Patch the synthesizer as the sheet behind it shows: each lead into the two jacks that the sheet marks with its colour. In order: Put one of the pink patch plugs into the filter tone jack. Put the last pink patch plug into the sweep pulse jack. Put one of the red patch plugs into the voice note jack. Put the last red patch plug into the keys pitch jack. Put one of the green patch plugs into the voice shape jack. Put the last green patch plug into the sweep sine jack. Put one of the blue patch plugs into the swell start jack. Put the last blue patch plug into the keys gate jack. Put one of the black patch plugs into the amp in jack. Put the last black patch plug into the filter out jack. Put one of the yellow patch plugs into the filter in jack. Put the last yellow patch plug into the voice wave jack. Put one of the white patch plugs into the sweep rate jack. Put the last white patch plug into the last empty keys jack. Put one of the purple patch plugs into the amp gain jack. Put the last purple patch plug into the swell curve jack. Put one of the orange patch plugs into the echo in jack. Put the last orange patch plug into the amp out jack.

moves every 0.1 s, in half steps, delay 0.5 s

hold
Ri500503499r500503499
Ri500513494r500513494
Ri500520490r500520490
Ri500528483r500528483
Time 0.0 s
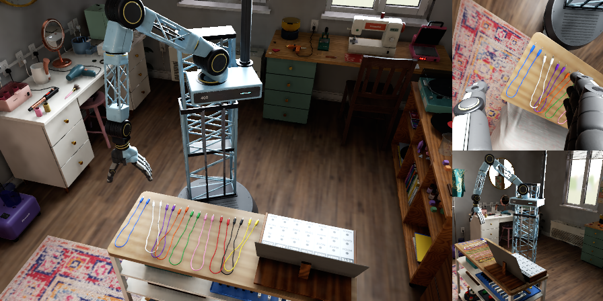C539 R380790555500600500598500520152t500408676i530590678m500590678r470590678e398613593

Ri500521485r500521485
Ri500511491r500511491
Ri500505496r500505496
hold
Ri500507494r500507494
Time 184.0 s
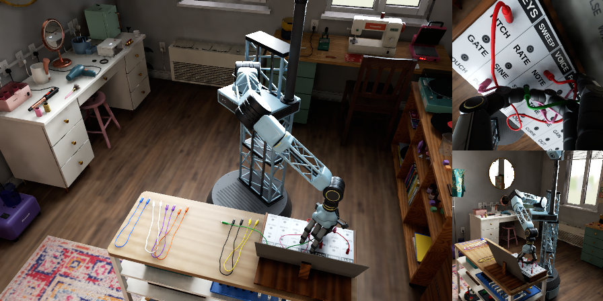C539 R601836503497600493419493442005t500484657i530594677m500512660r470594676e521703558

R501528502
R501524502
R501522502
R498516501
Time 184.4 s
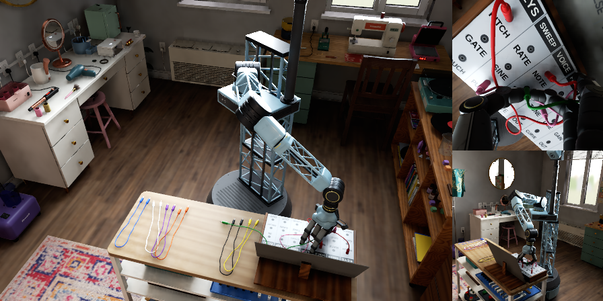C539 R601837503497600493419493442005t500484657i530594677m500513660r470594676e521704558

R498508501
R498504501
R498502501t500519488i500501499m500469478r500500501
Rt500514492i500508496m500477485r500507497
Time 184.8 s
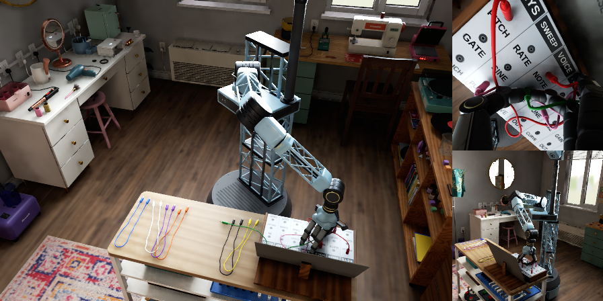C539 R601838503496600492419492442006t500484656i530594677m500513659r470595676e522705558

Rt500502497i500517491m500494495r500514493
Rt500494501i500522487m500506500r500526483
Rt500493501i500518488m500508501r500522485
Rt500493502i500513490m500509502r500514489
Ri500509493m500507501r500506494
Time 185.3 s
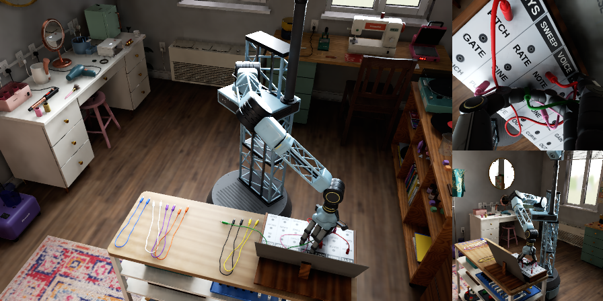C539 R601838503496600493419493442005t500484657i530595676m500513659r470595676e522705558

Rt500496501m500505501r500502498
Rr500503497
Rr500503497
Rt500501500r500504496
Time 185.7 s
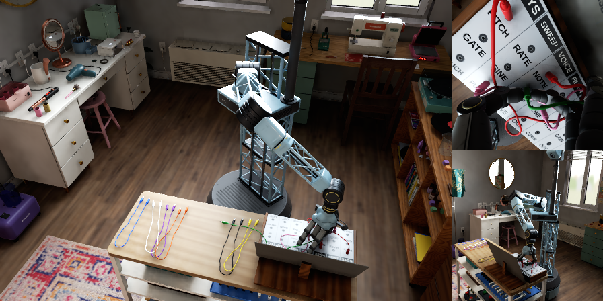C539 R601838503496600493419493442015t500479657i530618663m500518659r470621660e521705558

Rt500505498i500499501m500494497r500503498
Rt500510496i500496504m500487494r500499500
Rt500513494i500493506m500481490r500496503
Rt500510496i500491507m500485493r500492506
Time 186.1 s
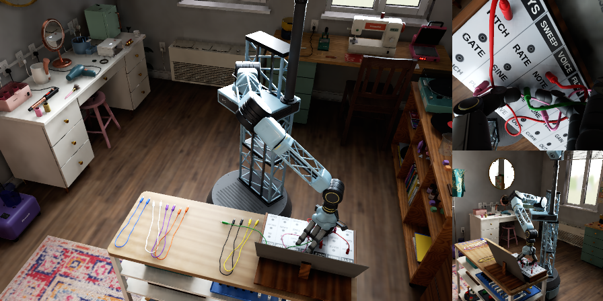C539 R601838503497600493419493442025t500476658i530624658m500524660r470620661e521705558

Rt500494503i500505496m500507505r500506495
Rt500492504m500509506
Rt500491503m500510505
Rt500493502m500507503
Ri500503497
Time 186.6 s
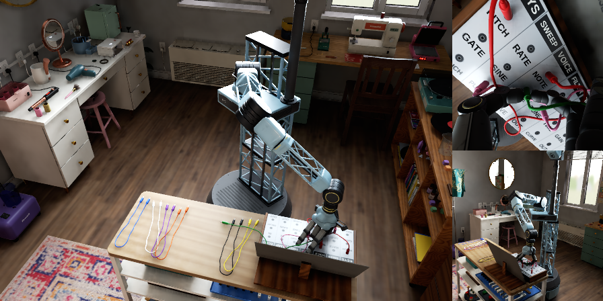C539 R601838503497600493419493442008t500483655i530620661m500514656r470619662e521705558

hold
Ri500503497m500500499
Rt500499501
R500492500t500500501m500499499
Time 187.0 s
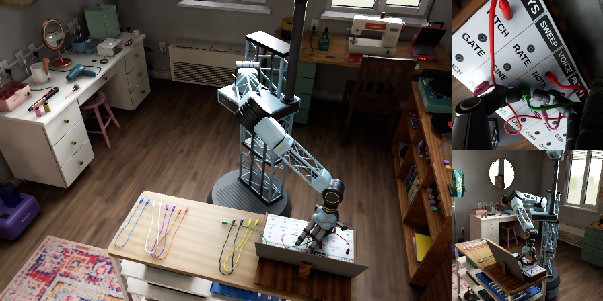C539 R601838503496600493419493442020t500478658i530622659m500521661r470623658e521705558

R500484500t500501500m500498499
R500456500t500502500
R501420502m500497499
R499390503t500502499e483428517
R494380502t500502499e480422520
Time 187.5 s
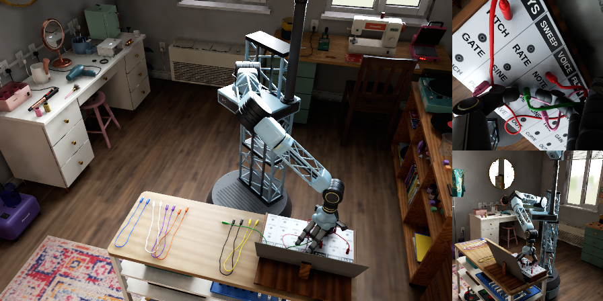C539 R601838503496600493419493442027t500474659i530622659m500524661r470624657e521705558

R477394506502498499500e466428523
R448422514503494501500e447440523
R416456526503492501500
R392480530501488502500
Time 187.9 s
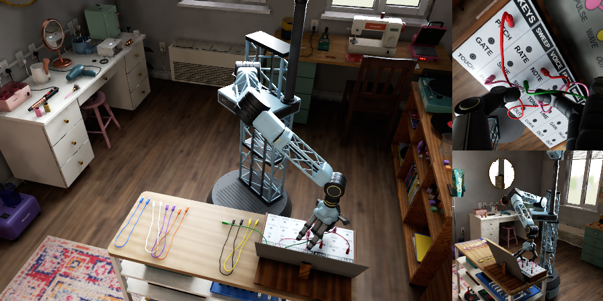C539 R601826503497600492419493442023t500475659i530622659m500522660r470624657e519699559

R376496534501486502500
R373500537501486502500
R373500537501486504500
R375500536501486504500
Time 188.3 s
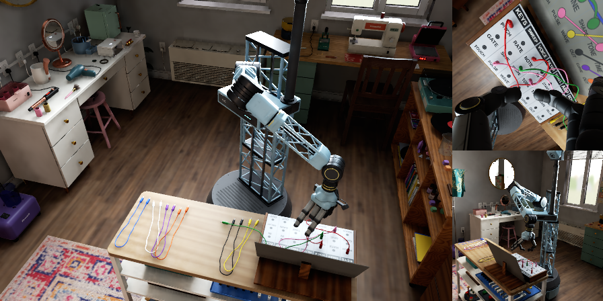C539 R591806506497600493421493439021t500477658i530622659m500521660r470624657e507681565

R375500536501486502500
R373500537501488502500
R373498537499488504500e423468557
R375500536501486504500e427470558
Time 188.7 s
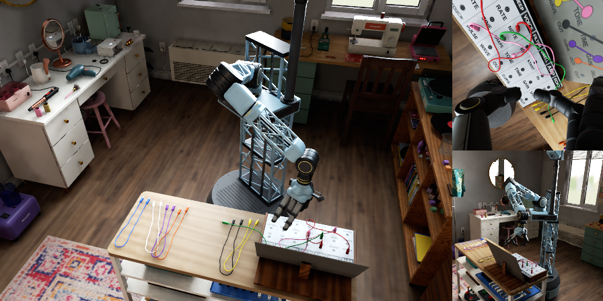C539 R567805513496600492427492432020t500477658i530622659m500521660r470624657e491674571

R377502536501486502500e427474562
R375502536501486502500e425482565
R384516533499486504500e433496556
R399538527499486503500e443512537
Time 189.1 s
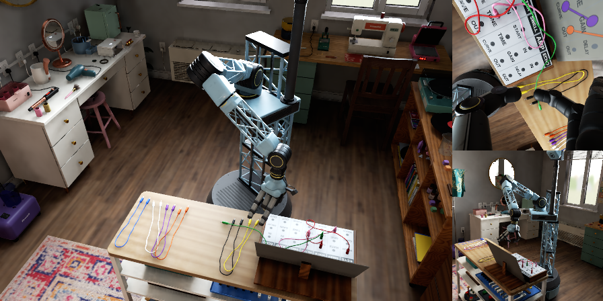C539 R537805522495599490435490425020t500477658i530622659m500521660r470624657e468666585

R419572523501486502500e454534514
R434596517499488503500e466554493
R450608516499488503500e474566482
R458604513499488503500e478566480
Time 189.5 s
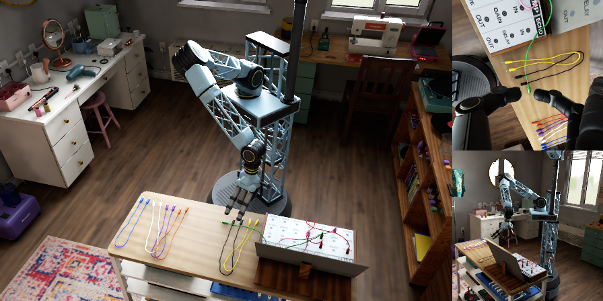C539 R511806529495599489444488418020t500477658i530622659m500521660r470624657e452663598

R467580510499490503500e484552485
R481546507e490530491
R492518503498498501500
hold
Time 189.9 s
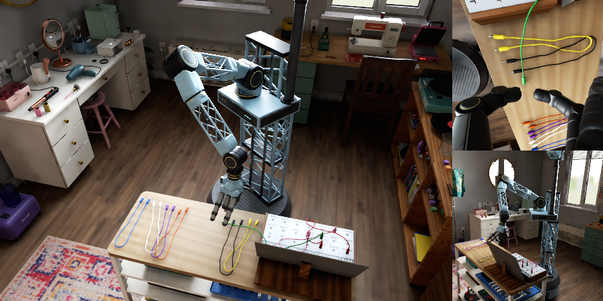C539 R496825533495599489453488413020t500477658i530622659m500521660r470624657e444673599

hold
hold
R501506502
R501516502499498496500
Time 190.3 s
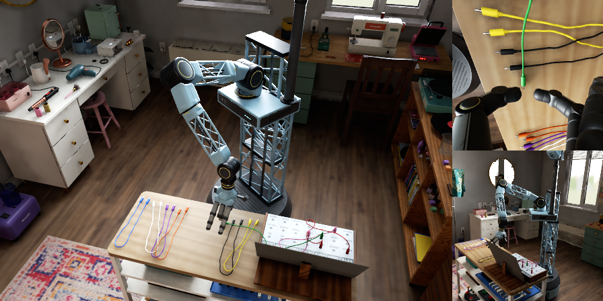C539 R492837535495599488457487411020t500477658i530622659m500521660r470624657e441681597

R499532503497496492500
R499544503494494489500
R499546503493494487500
R499540503494496489500
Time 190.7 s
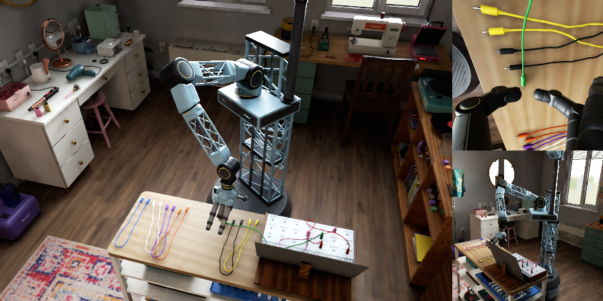C539 R491837535494599488457486411020t500477658i530622659m500521660r470624657e441681596

R499530503
R501522502499498498500
R503514501
R500508500
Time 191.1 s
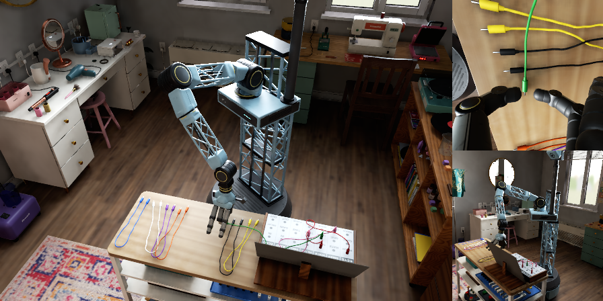C539 R491846535502599485460487409020t500477658i530622659m500521660r470624657e436689597

hold
hold
Rt500501500i500503497m500498500
Rt500504500m500495500
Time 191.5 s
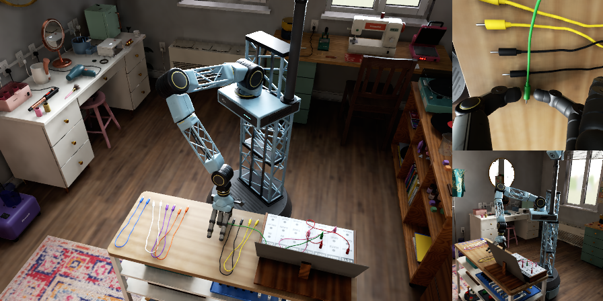C539 R492851536505599484461487409020t500477658i530622659m500521660r470624657e435693597

Rm500495500
R500500500t500505500i500503497m500495500
Rt500504500m500495500
Rt500504500m500495500
Rt500504500m500495500
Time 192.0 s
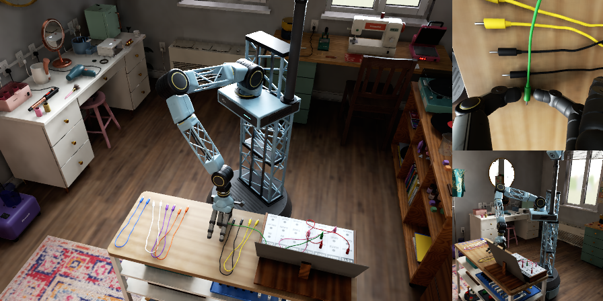C539 R491851535505599484461487409019t500477658i530622660m500520660r470624657e435694597

Rt500500499m500499499
Rt500502498i500502498m500495497r500498502
Ri500500499r500494505
Rt500503498i500499500
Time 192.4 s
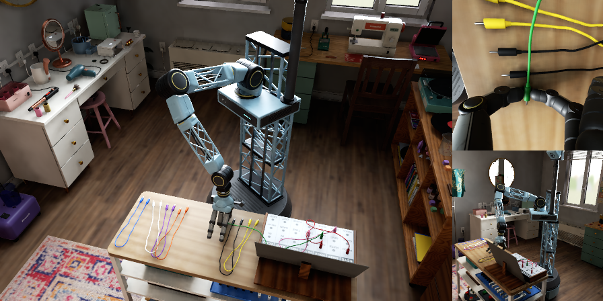C539 R491851535505599484461487409009t500482658i530621660m500514660r470624657e435694597

R500492500m500495498r500495504
R500480500i500502498r500495504e493488511
R500460500i500503497r500495503e495472517
R501448502r500496503
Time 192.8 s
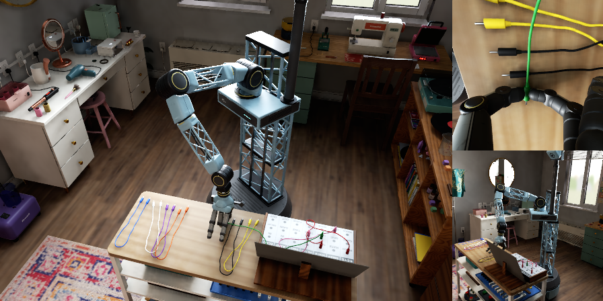C539 R491851535505599484461487409006t500483658i530621661m500512660r470624657e435694597

R501454502
R500470500
R500488500
hold
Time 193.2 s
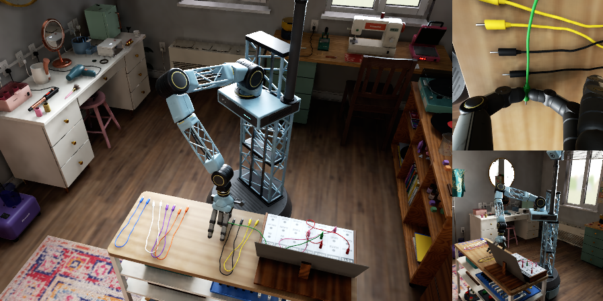C539 R491850535504599483461486409004t500483658i530614666m500511660r470617663e434692598

hold
hold
R500488500499504498500t500503499
R500472500499510498500i500506495r500501499
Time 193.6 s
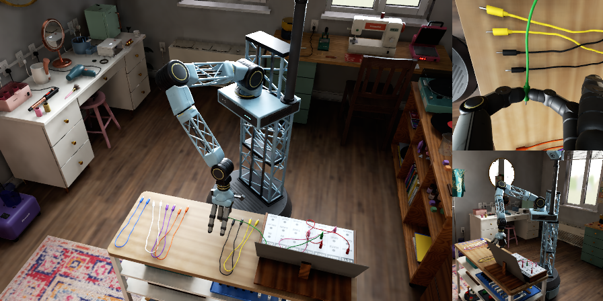C539 R491841535504599483461486409004t500483658i530613667m500511660r470614666e435685601

R501442502502520499500i500507495r500502498
R503420501502530499500m500495497r500503498
R512416498502538499500i500506495
R525428498504542499500
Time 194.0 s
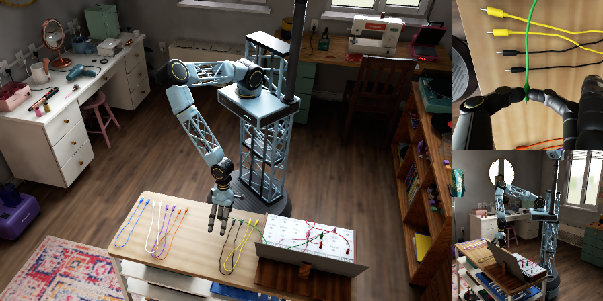C539 R491840535505599484461487409004t500484658i530613667m500511660r470613666e435685601

R540454494503544497500
R551480494503544497500t500504498m500493496r500499500
R554496498499544496500
R554498498494542496500t500505498i500503498m500492496r500498501e532498471
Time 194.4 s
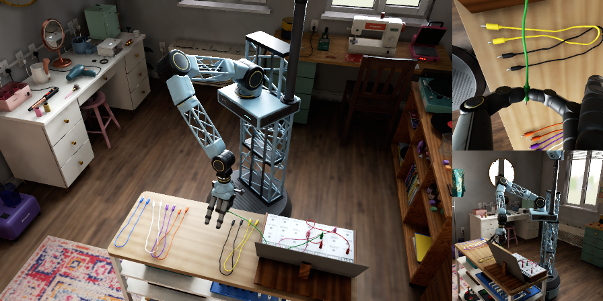C539 R492825536502599483442487420004t500484658i530617664m500511660r470617664e437672605

R546498498486536497500e507512485
R536500500480530497500t500506497i500502498m500490494r500498502e482530496
R530500502476526498500e464550500
R532500501473526497500t500507497i500498501m500488494r500497502e454570502
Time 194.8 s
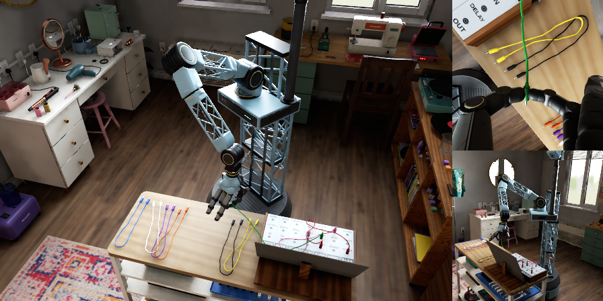C539 R500819535499599485421490440004t500484658i530616664m500511660r470616664e443667603

R534500501470528498500t500507496i500495503m500488493r500497502e450594497
R536500500466528499500i500494504m500487492e465598485
R538500499461526499500t500508496i500494504m500486492r500498501
R547502500455522499500
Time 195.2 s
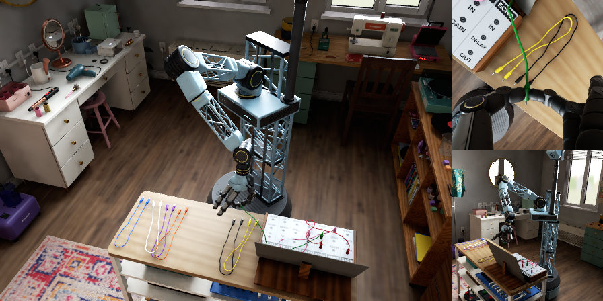C539 R510818534496597474408486463004t500484658i530618663m500511660r470614665e446669599

R552504503451516499500t500509495i500497502m500484491r500498502
R554504502447508495500i500497502m500484490r500498501
R553504500449502493500t500510494i500497502m500483489r500497502
R553504500450498490500
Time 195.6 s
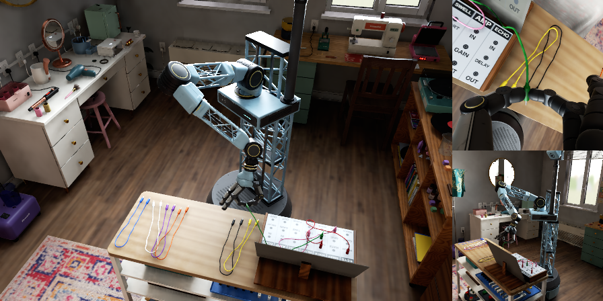C539 R517818533490589455403481486004t500484658i530613666m500511660r470611667e437686598

R551506501449494488500t500511494i500497502m500482488r500498501
R551506501448490487500
R549506501450486486500t500512493i500497501m500480487r500498501
R545510501451482488500i500498501r500498501
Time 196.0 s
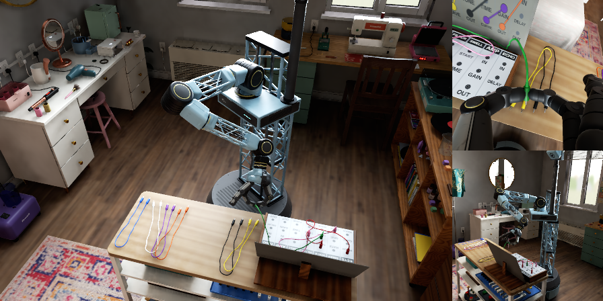C539 R529818533487565425401483503003t500484658i530608669m500511661r470608669e440711587

R540514499452480490500t500513493i500498501m500479486r500498502
R532526499457480492500
R519540500466482493500t500513492i500498501m500478485r500497502
R507550502477488495500t500514492i500497502m500477484r500498501
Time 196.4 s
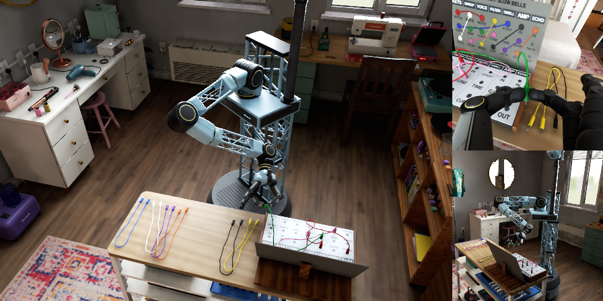C539 R539817532496539408400493502003t500484658i530606671m500511661r470606670e444727583

R501552502489494500500
R501542502496498501500t500514491i500497502m500476483r500499500
R500526500t500515491m500475482r500498501
R498512501i500498501m500474481r500497501
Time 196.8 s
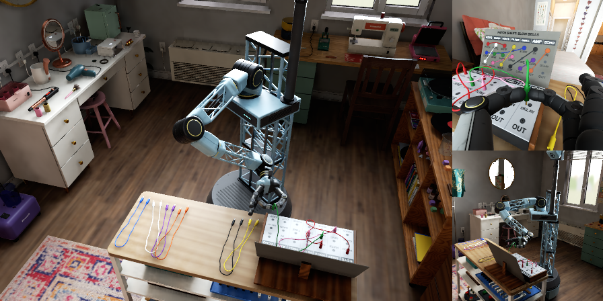C539 R548822531512505401401500488003t500485658i530603672m500511661r470604672e451746580

Rt500516490i500498501r500496502
R500500500
Ri500497501m500473480r500497501
Rt500517489i500497501m500472479
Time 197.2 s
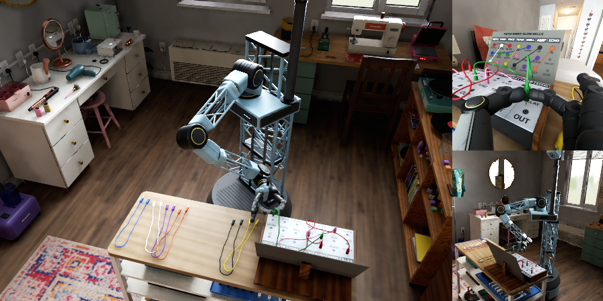C539 R548830531515500401401500485003t500485658i530600674m500511661r470602673e453752581

hold
Ri500498501r500499501
R499502503
R499506504
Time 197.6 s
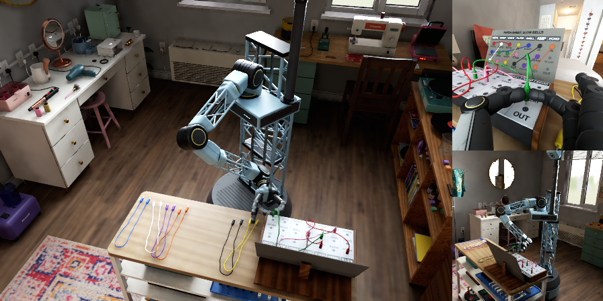C539 R548831531515500401401500485003t500485658i530598675m500511661r470597675e453754581

R500510506499500498500
R500510506
R501510502
R501508496
R502506493
R500504494
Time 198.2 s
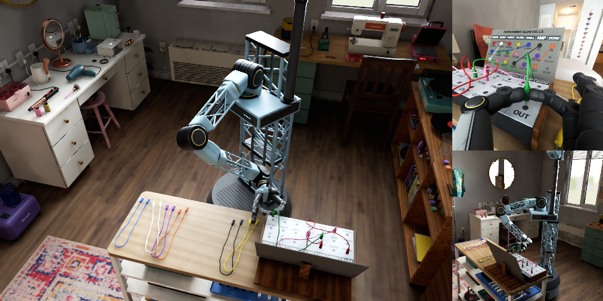C539 R548831532515500401401500485003t500485658i530595676m500511661r470595676e453754581

R499504496
hold
R501502502
R501504502
